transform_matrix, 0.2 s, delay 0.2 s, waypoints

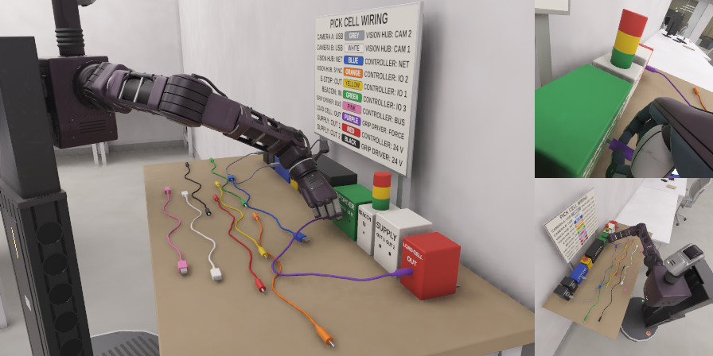R 351 -634 35, 34 -17 -93, -43 -90 0, 4, tips 16 25 91, 15 46 93, 6 38 52, -8 36 47, -18 35 43. Base. Camera -356 -1210 417, 63 72 -30, 75 -67 -2
matrix: 0.837 -0.427 0.342 0.351 -0.393 -0.904 -0.166 -0.634 0.380 0.004 -0.925 0.035; gripper: 0.004; thumb: 0.016 0.025 0.091; index: 0.015 0.046 0.093; middle: 0.006 0.038 0.052; ring: -0.008 0.036 0.047; little: -0.018 0.035 0.043
base: 0.000 0.000 0.000

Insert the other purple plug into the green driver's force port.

matrix: 0.833 -0.438 0.339 0.352 -0.405 -0.899 -0.168 -0.633 0.378 0.003 -0.926 0.034; gripper: 0.011; thumb: 0.015 0.024 0.091; index: 0.014 0.056 0.092; middle: 0.006 0.036 0.059; ring: -0.008 0.034 0.052; little: -0.018 0.034 0.046
base: 0.000 0.000 -0.001
